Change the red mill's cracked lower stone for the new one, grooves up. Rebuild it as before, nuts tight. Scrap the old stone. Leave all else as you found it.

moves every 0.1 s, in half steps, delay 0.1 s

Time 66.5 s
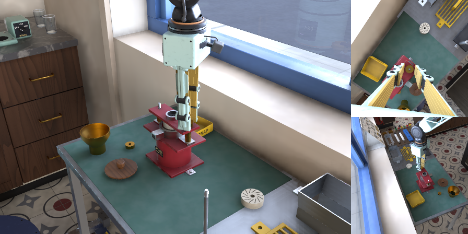C529 R507623468500600500460500408039e414470493

R500500500500582500500
R500500500500582500500
R500500500500582500500
R500500500500580500500
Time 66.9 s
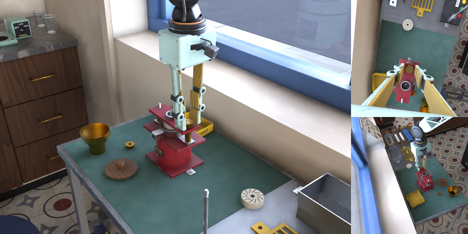C529 R507623468500600500418500442039e414470493

R500500500500580500500
R500500500500580500500
R500500500500582500500
R500500500500582500500
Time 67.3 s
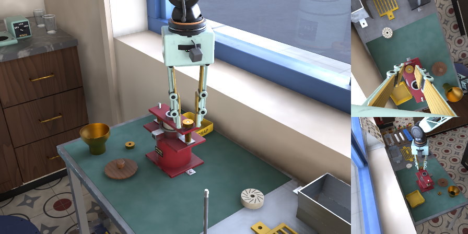C529 R507623468500600500400500498039e414470493

R500500500500580500500
R500500500500580500500
R500500500500582500500
R500500500500582500500
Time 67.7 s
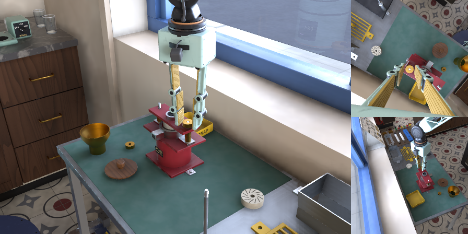C529 R507623468500600500417500556039e414470493

R500500500500580500500
R500500500500580500500
R500500500500580500500
R500500500500580500500
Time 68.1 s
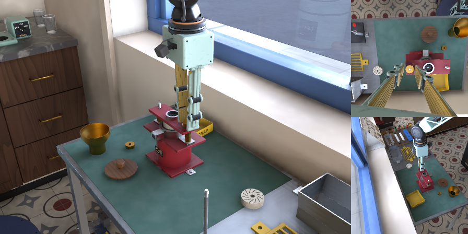C529 R507623468500600500464500593039e414469493

R500500500500582500500
R500500500500582500500
R500500500502580501500
R500500500500580500500
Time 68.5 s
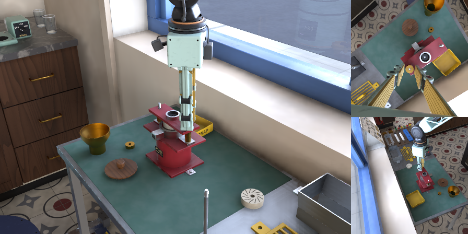C529 R507623468500600499523500597039e414470493

R500500500500582500500
R499500502500582500500
R500500500500580500500
R500500500501580498500
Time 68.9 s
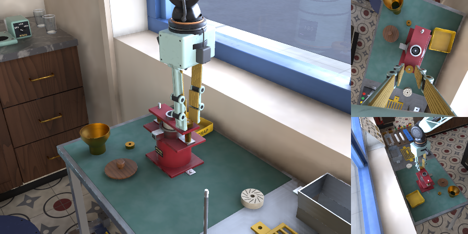C529 R507623468500600500574500567039e414470493

R500500500501580498500
R501500498500582500500
R500500500500582500500
R500500500500580500500
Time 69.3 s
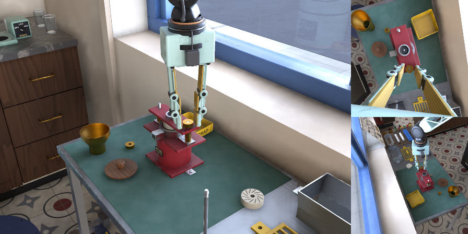C529 R507623468500600500599500513039e414470493

R500500500500572500461
R502500501500548500500
R500500500500514500500
R500498500500468500500
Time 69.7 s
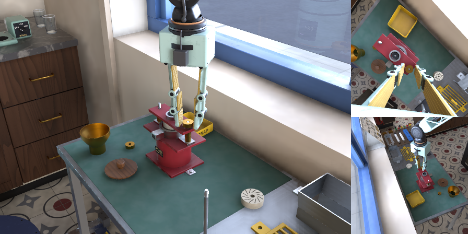C529 R507623468500600500593500463034e414470493

R500500500500432500500
R500500500500418500500
R500500500500416500500
R500500500500418500500
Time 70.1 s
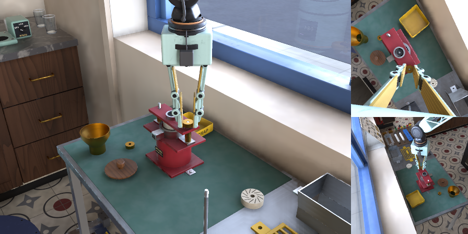C529 R507623468500600500600500501027e414470493

R500500500500420500500
R500500500500418500500
R500500500500418500500
R500500500500420500500
